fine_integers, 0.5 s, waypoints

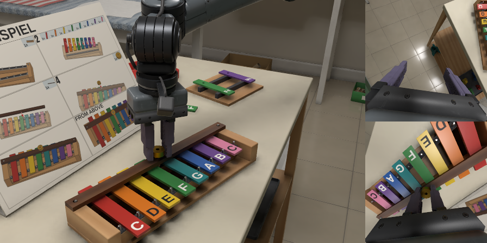R 598 -333 70, 0 -1 -100, 93 -38 0, 24. L 456 93 164, 40 -15 -91, -26 -97 5, 94. Base. Camera 1030 160 474, -63 -62 -47, -71 70 2
59820,-33277,6994,26057,17476,-125,2420,45556,9279,16401,29485,-3711,6416,9400,0,0,0

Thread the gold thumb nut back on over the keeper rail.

59904,-33239,6889,31300,1405,38,2,45645,9337,16419,29487,-3714,6429,9400,6,-5,1
